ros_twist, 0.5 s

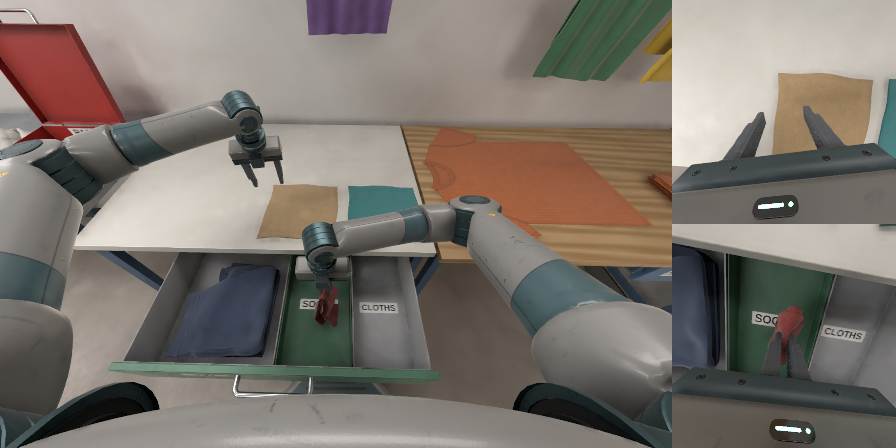R 399 34 132, 0 0 -100, 0 -100 0, 10. L 701 221 297, 25 5 -97, 18 -98 0, 71. Base. Head 0 51. Camera 132 1 793, 62 0 -78, 0 -100 0

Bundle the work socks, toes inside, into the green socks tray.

right_twist: {linear: {x: -0.001, y: 0.054, z: -0.034}, angular: {x: 0.01, y: 0.01, z: 0.00}}
right_gripper: {position: 0.006}
left_twist: {linear: {x: 0.000, y: 0.001, z: 0.000}, angular: {x: 0.00, y: 0.00, z: 0.00}}
left_gripper: {position: 0.071}
cmd_vel: {linear: {x: 0.000, y: 0.000}, angular: {z: 0.000}}
head: {pan: 0.00, tilt: 0.00}
